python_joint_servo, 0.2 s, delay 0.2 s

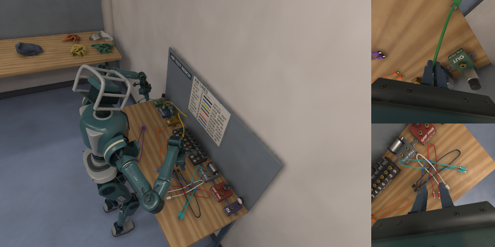R joints 135 89 -110 132 -90 103 -106, 337 -380 288, 25 -16 -95, -54 -84 0, 27. L joints 100 73 -113 89 -76 66 -47, 472 417 116, 13 -22 -97, 85 52 0, 5. Torso joints 462. Base. Camera -137 -939 1344, 44 56 -70, 85 -50 13
right.servo_j([2.361, 1.548, -1.926, 2.309, -1.566, 1.804, -1.853])
right.gripper.move(0.027)
left.servo_j([1.742, 1.272, -1.975, 1.557, -1.323, 1.151, -0.819])
left.gripper.move(0.005)
torso.move(0.462)
base.move(0.000, 0.000, 0.000)

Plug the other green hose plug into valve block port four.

right.servo_j([2.358, 1.550, -1.928, 2.312, -1.570, 1.800, -1.852])
left.servo_j([1.770, 1.327, -2.043, 1.846, -1.510, 1.048, -0.325])
left.gripper.move(0.000)
torso.move(0.463)
